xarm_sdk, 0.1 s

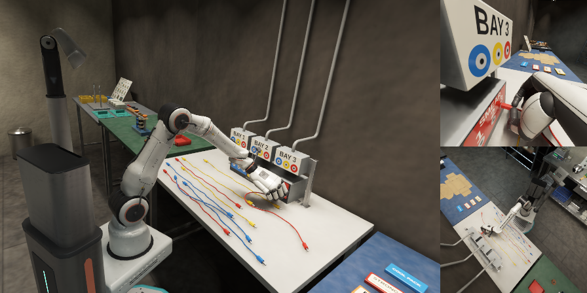R 649 -380 43, 45 -30 -84, -33 -93 15, 0, tips 23 55 154, 26 77 156, 9 62 99, -14 58 88, -31 57 80. Base. Camera -457 -654 686, 81 47 -35, 52 -85 9
arm.set_servo_cartesian([649.1, -380.1, 43.0, 170.1, -31.1, -14.6])
arm.set_gripper_position(0)
arm.move_thumb(23.2, 54.9, 153.7)
arm.move_index(26.4, 76.7, 155.5)
arm.move_middle(8.7, 62.3, 98.8)
arm.move_ring(-13.8, 58.4, 87.7)
arm.move_little(-30.6, 56.8, 79.8)
base.move(0.0, 0.0, 0.0)

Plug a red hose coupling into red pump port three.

arm.set_servo_cartesian([659.8, -382.1, 43.8, 170.0, -31.0, -14.0])
arm.move_thumb(25.3, 60.0, 151.7)
arm.move_index(27.4, 71.1, 153.5)
arm.move_middle(9.3, 61.7, 99.6)
arm.move_ring(-13.9, 58.6, 87.4)
arm.move_little(-30.2, 56.8, 79.8)
base.move(-0.1, 0.0, 0.0)
